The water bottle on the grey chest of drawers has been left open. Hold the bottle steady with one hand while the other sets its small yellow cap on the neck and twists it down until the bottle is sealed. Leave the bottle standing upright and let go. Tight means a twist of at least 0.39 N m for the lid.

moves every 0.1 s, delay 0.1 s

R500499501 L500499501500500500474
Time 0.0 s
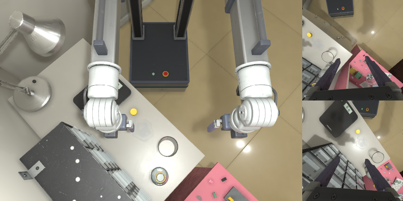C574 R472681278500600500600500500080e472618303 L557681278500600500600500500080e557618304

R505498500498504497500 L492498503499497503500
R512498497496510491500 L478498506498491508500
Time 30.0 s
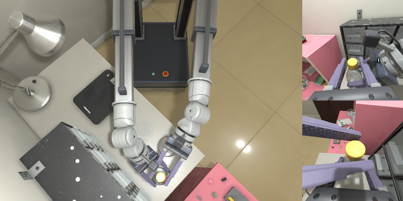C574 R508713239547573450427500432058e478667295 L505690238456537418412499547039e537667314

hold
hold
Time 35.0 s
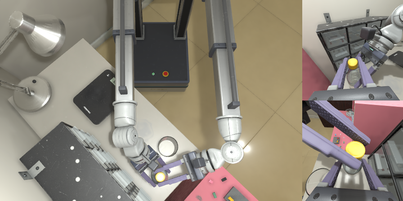C574 R508713239546573449425500433058e478667296 L503690240411537472470500595030e557667285

L499499503500512500500
hold
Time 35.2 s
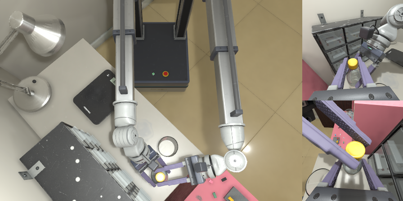C574 R508713239545573449425500434058e478667296 L503690240409537480479500598031e559667279

hold
R501498501500496500522 L500499502500504500517
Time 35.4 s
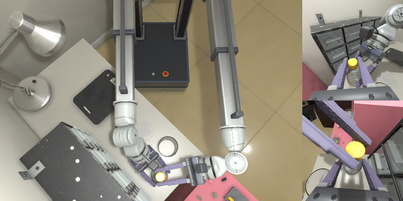C574 R508713239545573449425500434058e479667296 L503690240409537481480500598030e559667277

hold
hold
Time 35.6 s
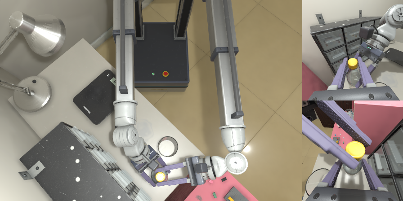C574 R508713239545573449425500434058e479667296 L503690241409537481480500598030e559667277

hold
hold
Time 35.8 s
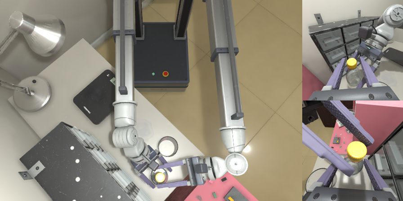C574 R508713239546573450426500432076e478667296 L503690241409537483482500598048e559667277

hold
R499498503 L501497502
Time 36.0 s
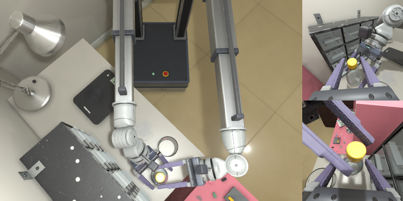C574 R508713239547573450427500432080e478667295 L503690241408537484483500599048e560667276

R495498507 L506495503500500501500
R489497513499500500500 L513492504499500503500
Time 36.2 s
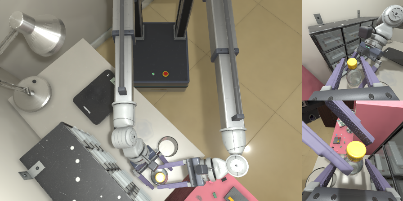C574 R508713239547573450427500432080e478667295 L503690241408537484483500599048e560667276

R482495520498500499500 L522489505499500505500
R478494525498500498500 L529486506499500506500
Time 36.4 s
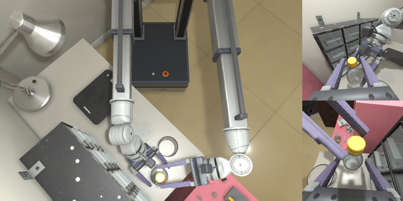C574 R505713242547573450427500432080e476667298 L506689241407534484483500599048e562667276

R475491528497500497500 L532484506499500507500
R475488528495500496500 L532484506499500507500
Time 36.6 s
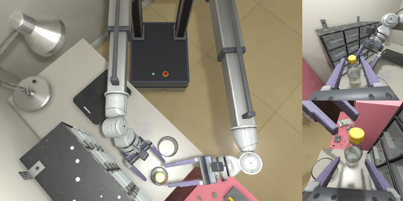C574 R500712247548571449427500432080e472667303 L513686242406530484483500599048e568667277

R476486527494500495500 L531485507499500506500
R478485525494500494500 L529486507499500506500
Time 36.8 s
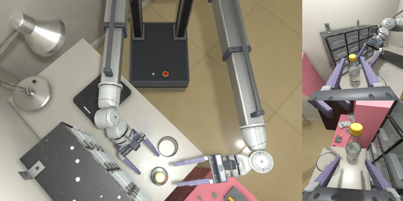C574 R495709253550567446427500432080e466667310 L519683243405526484483500599048e574667279

R483486519495500495500 L522489505499500504500
R489489513496500496500 L514492503499500503500
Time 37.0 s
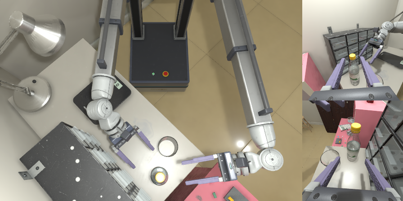C574 R491706258553563443427500432080e461667317 L525681245404522483483500599048e580667280

L506495502
R498497502
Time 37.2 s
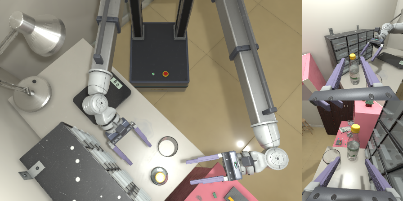C574 R489705260555560442427500432080e458667321 L527680245404520483483500599048e583667280

hold
hold
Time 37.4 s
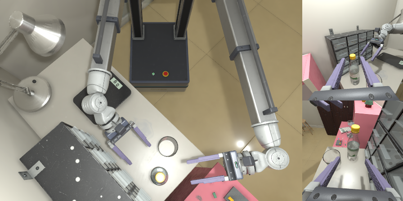C574 R489705260555560442427500432080e457667321 L528680245403520483483500599048e584667281

hold
hold
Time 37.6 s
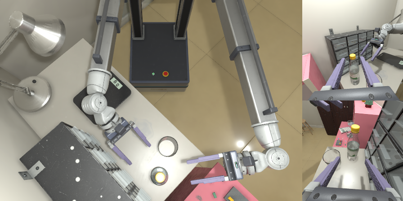C574 R489705259555560442427500432080e457667321 L528680245403520483483500599048e584667281

hold
hold
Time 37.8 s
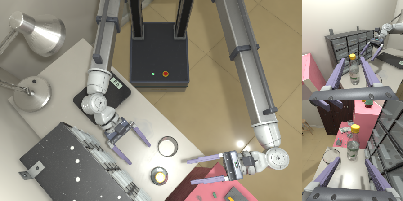C574 R489705259555560442427500432080e457667321 L528680245403520483483500599048e584667281

hold
hold
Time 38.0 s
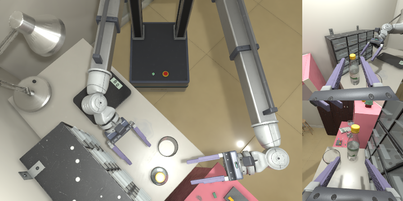C574 R489705259555560442427500432080e457667321 L528680245403520483483500599048e584667281

done
